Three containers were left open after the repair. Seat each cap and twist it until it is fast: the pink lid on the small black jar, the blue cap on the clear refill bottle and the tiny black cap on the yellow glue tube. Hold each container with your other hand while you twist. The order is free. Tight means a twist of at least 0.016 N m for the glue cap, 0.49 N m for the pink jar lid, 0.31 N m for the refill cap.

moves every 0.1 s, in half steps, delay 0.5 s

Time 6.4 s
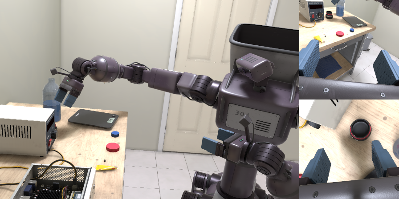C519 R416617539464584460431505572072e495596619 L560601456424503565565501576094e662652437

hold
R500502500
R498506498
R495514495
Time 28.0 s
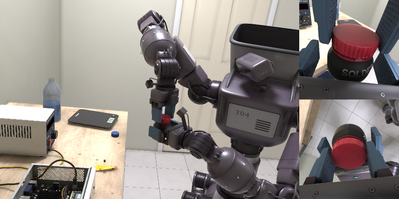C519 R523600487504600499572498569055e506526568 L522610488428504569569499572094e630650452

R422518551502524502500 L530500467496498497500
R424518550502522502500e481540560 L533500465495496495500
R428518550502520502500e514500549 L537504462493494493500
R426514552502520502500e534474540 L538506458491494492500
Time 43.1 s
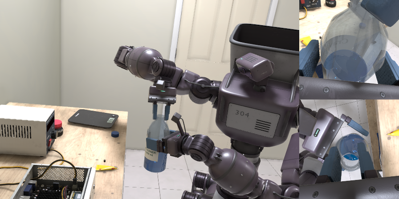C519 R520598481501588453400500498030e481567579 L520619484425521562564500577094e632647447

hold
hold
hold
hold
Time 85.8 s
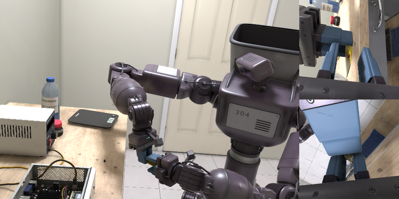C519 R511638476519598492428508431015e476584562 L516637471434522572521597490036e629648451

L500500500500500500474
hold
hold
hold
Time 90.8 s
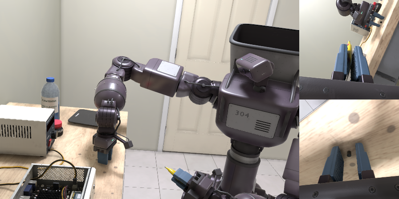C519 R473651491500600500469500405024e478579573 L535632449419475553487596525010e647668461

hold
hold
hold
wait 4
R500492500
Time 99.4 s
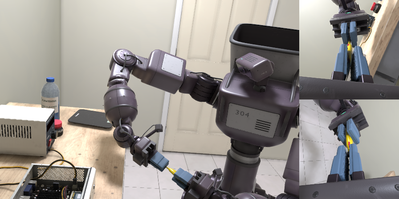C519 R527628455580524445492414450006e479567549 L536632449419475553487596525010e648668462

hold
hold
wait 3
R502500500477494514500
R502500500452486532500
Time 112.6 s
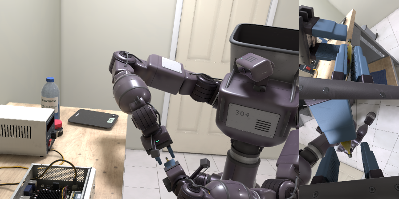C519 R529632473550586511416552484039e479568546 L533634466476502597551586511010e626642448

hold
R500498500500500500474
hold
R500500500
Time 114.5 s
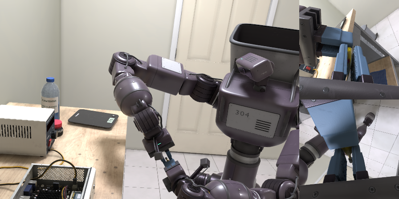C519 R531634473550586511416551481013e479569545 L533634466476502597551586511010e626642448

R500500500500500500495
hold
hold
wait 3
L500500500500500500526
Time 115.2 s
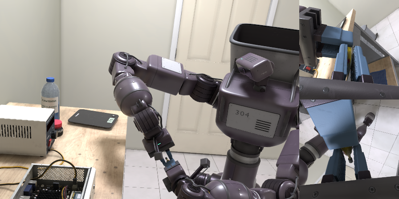C519 R531634473550586511416551481017e479569545 L533634466476502597551586511010e626642448

hold
hold
hold
hold
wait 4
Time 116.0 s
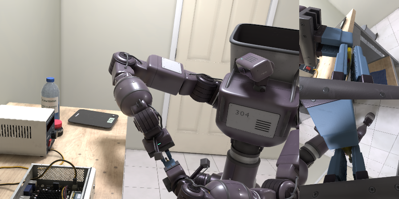C519 R531634473550586511416551481013e479569545 L533634466476502597551586511016e626642448

hold
L501500494
R498500500502502500500 L504498487
R492502501504506503500 L507498473
R479508502509516508500 L509498461
R452518506517538517500 L510500453500498500500
R423528509526560525500 L512498455496496499500
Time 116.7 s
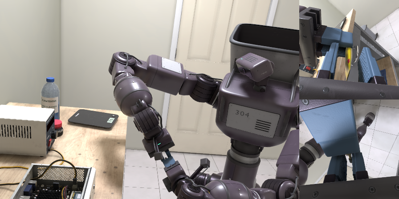C519 R531634473550586511416551481013e479569545 L533634466476502597551586511036e626642448

R398534513529578531500e501484529 L512494468490488498500
R385536516530588536500e500484533 L511484486482482497500
R381528516526594537500 L513476517476478496500
R384524514522596534500 L517468540473478493500
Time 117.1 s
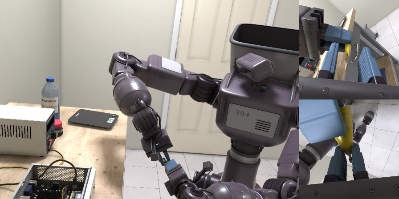C519 R528635473548587511413549490013e479569545 L534634460476502597551586511036e626640447

R395518510518598534500 L525462557475482494500
R409514510515598533500 L532456558475486494500
R432516506509592530500 L535460557477492492500
R451522504503582527500 L534462549477494492500
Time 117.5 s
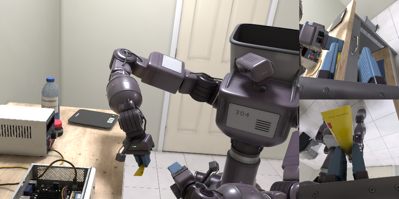C519 R508642476533594507415526546013e479566551 L537632454467510594551586508036e630640443

R473528501501558518500e501496496 L524472535483496493500
R488528500500534512500e500502490 L517482521489498496500
R496522499499514506500e499504492 L506492509494500497500
R500516500500506502500e498506498
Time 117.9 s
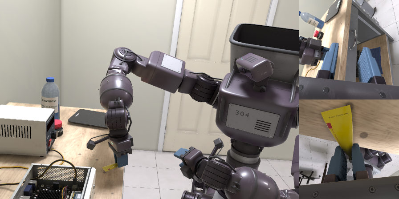C519 R488645478513599503461503592013e479566556 L542624465457529586554584499036e641642438

Re500500498
R502502500
hold
L500502500
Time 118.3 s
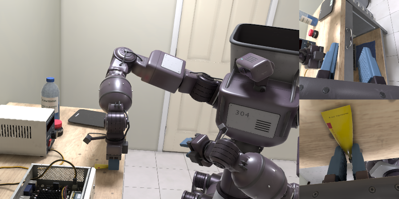C519 R483650479502600501496499600013e479566556 L546619472456540581558581491036e644638433

hold
R500502500500498500526
hold
hold
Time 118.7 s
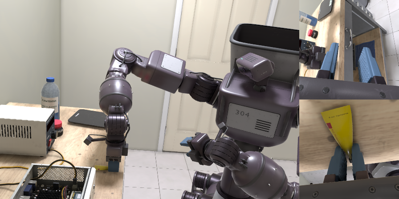C519 R483652479502600500497500600013e479567555 L546619472457540581558581491036e644637433

hold
hold
hold
hold
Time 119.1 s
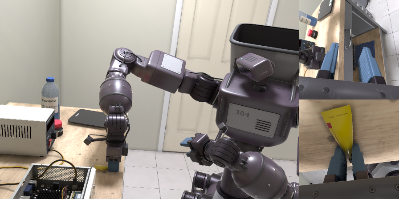C519 R483652479502600500497500600013e479567555 L546619472457540581558581491036e644638433

hold
R500492500
R498482500
R495468503495500507500
R492458511489502516500
R487450526481502529500
R483448540475500538500
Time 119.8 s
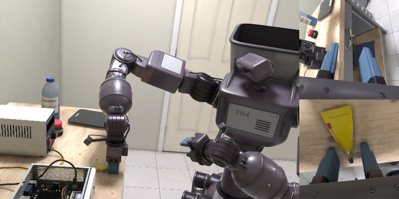C519 R483652479502600500496500600039e479567555 L546619472457540581558581491036e644637433

R479452553472500542500
R478458555473500540500
R484468546478500533500
R489478529484500522500
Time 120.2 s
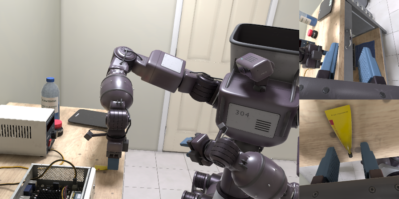C519 R482646479497600497497503600039e479565559 L546619472457540581558581491036e644638433

R494488513492500511500
hold
hold
hold
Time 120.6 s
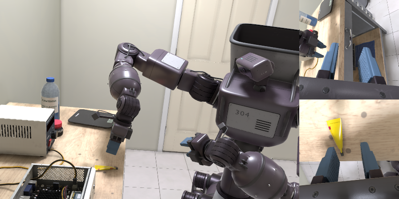C519 R478637489470593480494520598039e482564578 L546619472457540581558581491036e645637433

R500500500500500500540 L500500500500500500519
R500500500500500500540
R500500500500500500540
R500500500500500500540
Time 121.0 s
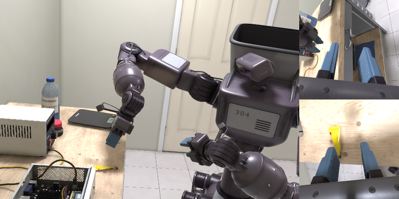C519 R477634493461588473492526596039e484564586 L546619472457540581558581491036e644638433

R500500500500500500540
R500500500500500500531
hold
hold
hold
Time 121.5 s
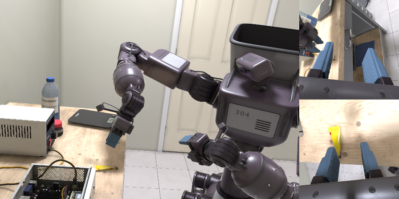C519 R477634493461588473492526596041e484564586 L546619472457540581558581491055e644637433

hold
hold
hold
hold
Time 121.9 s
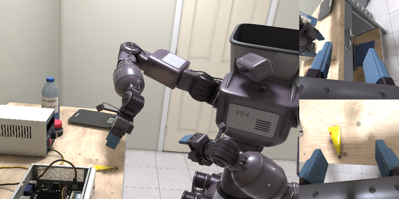C519 R477634493461588473492526596087e484564586 L546619472457540581558581491055e644638433

hold
hold
hold
hold
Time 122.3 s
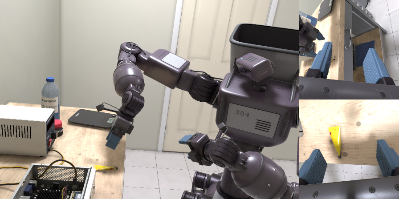C519 R477634493461588473492526596087e484564586 L546619472457540581558581491055e644638433

hold
hold
hold
hold
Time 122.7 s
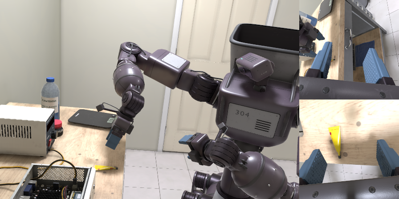C519 R477634493461588473492526596087e484564586 L546619472457540581558581491055e644638433

done
